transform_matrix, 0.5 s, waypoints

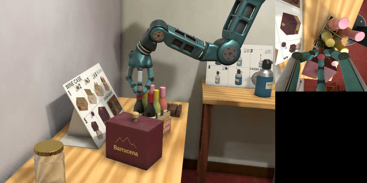R 463 172 202, 0 0 -100, -99 15 0, 18, tips 0 -17 152, 15 8 152, -15 9 152. Base. Camera 28 1242 537, 37 -89 -28, -92 -39 2
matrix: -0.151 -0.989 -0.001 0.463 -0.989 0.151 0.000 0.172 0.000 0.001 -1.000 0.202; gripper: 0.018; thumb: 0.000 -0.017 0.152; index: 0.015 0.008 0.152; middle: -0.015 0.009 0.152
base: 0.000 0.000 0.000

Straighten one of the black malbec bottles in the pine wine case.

matrix: -0.143 -0.990 -0.001 0.464 -0.990 0.143 -0.001 0.175 0.001 0.001 -1.000 0.200; gripper: 0.003; thumb: 0.000 0.002 0.142; index: -0.010 -0.006 0.136; middle: 0.008 -0.004 0.137
base: 0.000 0.000 -0.001
